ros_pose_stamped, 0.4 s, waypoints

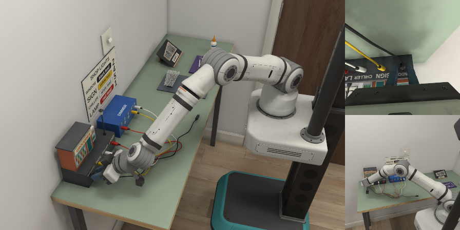R 660 502 52, 76 -5 -65, 6 100 0, 22. Camera 233 1211 971, 17 -75 -64, -97 -23 1
pose: {position: {x: 0.6601, y: 0.5016, z: 0.0516}, orientation: {x: 0.028, y: 0.907, z: -0.014, w: 0.419}}
gripper: {position: 0.0219}

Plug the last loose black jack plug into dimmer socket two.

pose: {position: {x: 0.6477, y: 0.4985, z: 0.0636}, orientation: {x: 0.045, y: 0.907, z: -0.020, w: 0.418}}
